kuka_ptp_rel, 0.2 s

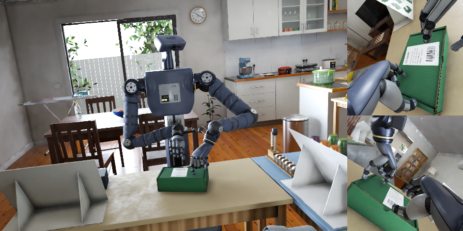R joints 11 11 -79 116 -58 -89 73, 375 41 123, 58 -1 -82, 82 -2 58, 38, tips 29 27 125, 22 81 126, 4 78 127, -13 75 122, -28 76 109. L joints 31 44 -49 107 58 -59 -11, 477 136 85, 0 1 -100, -56 83 1, 41, tips 16 -8 124, 15 -85 125, 6 -43 74, -10 -40 66, -21 -39 60. Torso joints 752. Base. Camera 1801 111 659, -98 -6 -21, -4 99 -9

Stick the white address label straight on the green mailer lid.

R: GRIP(40.4)
R: SET_thumb({thumb_x 18.1, thumb_y 40.7, thumb_z -28.8})
R: SET_index({index_x 2.8, index_y 33.1, index_z -17.4})
R: SET_middle({middle_x 0.0, middle_y 49.9, middle_z -14.5})
R: SET_ring({ring_x -3.1, ring_y 47.8, ring_z -13.2})
R: SET_little({little_x -7.2, little_y 25.7, little_z -8.6})
L: GRIP(26.5)
